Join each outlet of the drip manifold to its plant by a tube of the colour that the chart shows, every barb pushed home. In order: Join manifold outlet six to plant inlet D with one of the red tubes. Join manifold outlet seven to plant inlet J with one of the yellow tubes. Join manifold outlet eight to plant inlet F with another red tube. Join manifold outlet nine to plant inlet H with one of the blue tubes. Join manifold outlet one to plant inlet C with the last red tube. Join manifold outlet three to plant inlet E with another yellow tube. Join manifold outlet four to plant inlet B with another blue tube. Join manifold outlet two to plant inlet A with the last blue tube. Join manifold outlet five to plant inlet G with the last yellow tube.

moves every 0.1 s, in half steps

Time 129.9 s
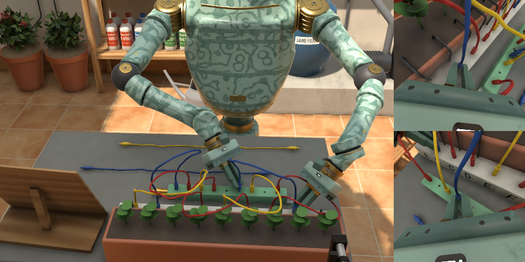C535 R526731517546569444423500436011e440671580 L561730489436570468455500589011e627673570

R500522502 L498522500
R500528502 L498526500
R500532502 L498532500
R500532502
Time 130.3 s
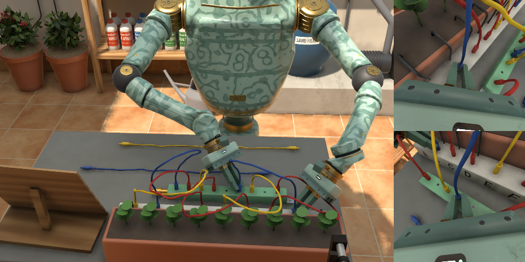C535 R526733517546568443423499436011e440673581 L561732489435568467455501589011e626675570

R500522502
R500514502 L498514500
R500506502 L498506500
R500500502 L498500500
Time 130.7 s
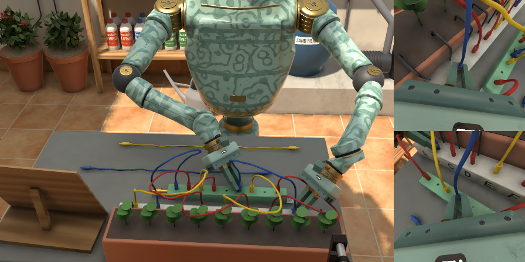C535 R526733516546568444423500436011e440673581 L561732488436569468455500589011e626675570

R500496502 L498496500
L498494500
hold
hold
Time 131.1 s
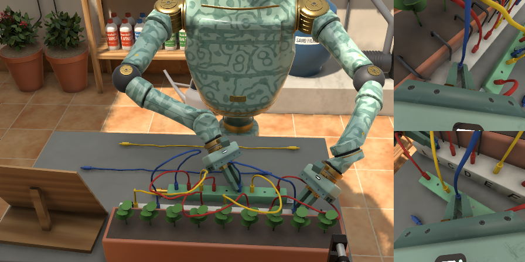C535 R526733516546570445423500436011e440672580 L561732488437570468455500590011e626674570

hold
hold
hold
hold
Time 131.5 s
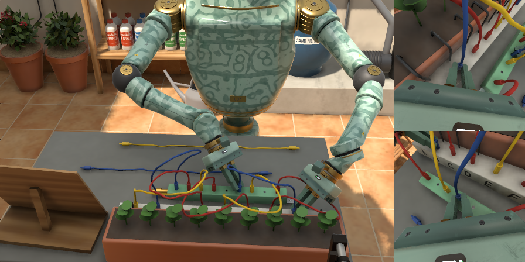C535 R526733516546570445423500436011e440672580 L561732488437571468455500590011e626674570

hold
hold
hold
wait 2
R500498502 L500498502500500500500
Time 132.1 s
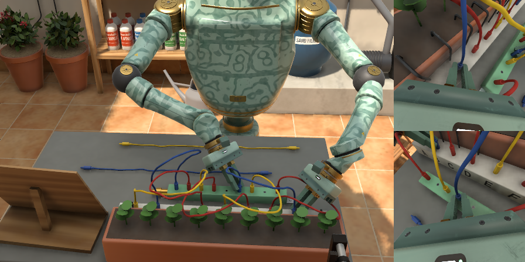C535 R526733516546570445423500436011e440672580 L561732488437571468455500590011e626674570

hold
hold
hold
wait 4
R500498502500500500513 L500498502500500500513
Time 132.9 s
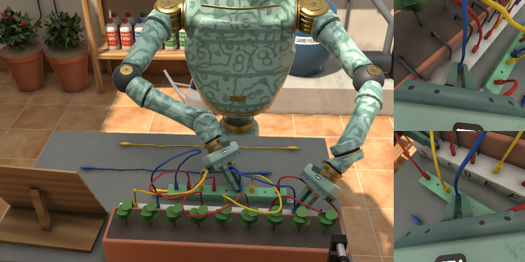C535 R526733516546570445423500436011e440672580 L561732488437571469455500590011e626674570

hold
hold
hold
hold
R496494504 L508490503498500502500
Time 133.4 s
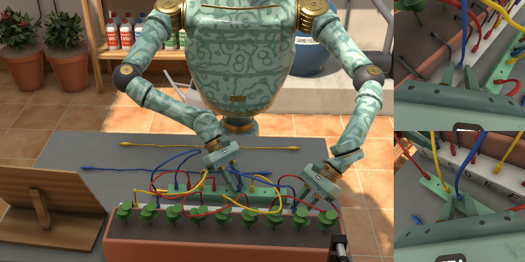C535 R527733517546570445423500436024e440672580 L561732489437571469455500590024e626674570

R491486511 L519476510
R486474519 L534460517
R482468524 L544448524
R479464528 L555434529
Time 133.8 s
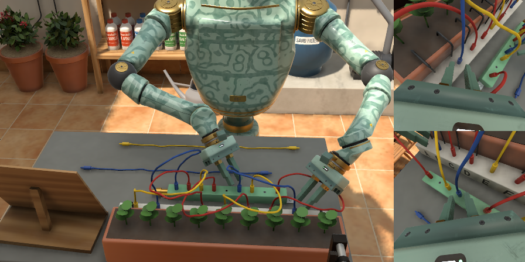C535 R524728520546570445423500436024e436670581 L567725491436570468455500589024e634670573

R475460533 L566426534500500500500
R475460533 L570422538
R473462531502498504500 L572420539
R471470529505494512500 L564428536502502496500e550454539
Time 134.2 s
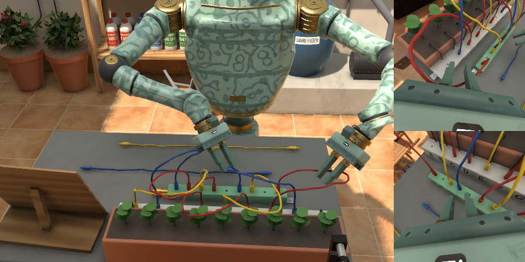C535 R518720526545570445423499436024e428665585 L582710499436570467455501589024e648662582

R464474525510492517500 L555432533503504492500
R450480525514490525500 L533450531504506482500
R436484528517486531500 L509468531506508473500
R424486529519486532500e481430508 L489482533507510467500
